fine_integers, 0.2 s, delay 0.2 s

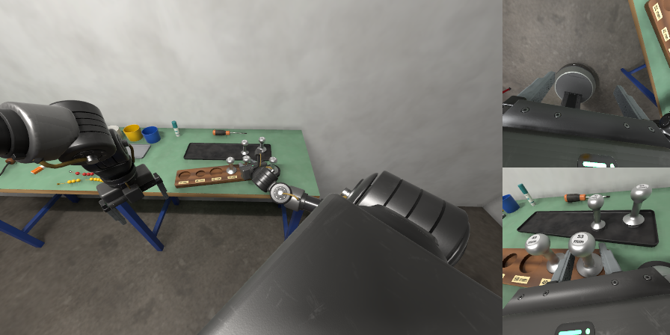R 574 -466 55, 85 -32 -42, -35 -94 0, 46. L 527 -35 209, 0 0 -100, 0 -100 0, 110. Camera 109 -56 661, 51 -48 -71, -69 -73 0
57409,-46598,5482,24560,-4441,15643,4612,52651,-3457,20870,-31404,-4,17,11000

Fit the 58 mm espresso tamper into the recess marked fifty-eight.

52747,-45333,7532,24623,-4349,15672,4612,52640,-3454,20882,-31407,-4,12,11000
